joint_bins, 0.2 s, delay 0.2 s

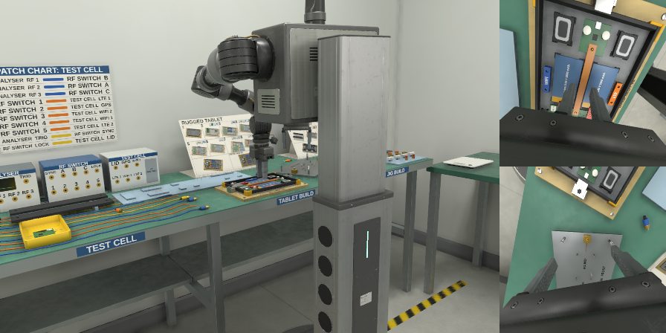R joints 98 34 -119 107 -65 -1 -152, 493 -258 142, 0 0 -100, 72 69 0, 100. L joints 83 -6 -115 92 -66 -8 -78, 418 -22 57, 0 0 -100, -100 -6 0, 27. Torso joints 811. Base. Camera -915 798 434, 85 -49 -21, -50 -86 -4

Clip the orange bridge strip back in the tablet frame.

128 128 128 128 128 128 128 232 137 128 136 134 122 136 134 206 128 128 128 128
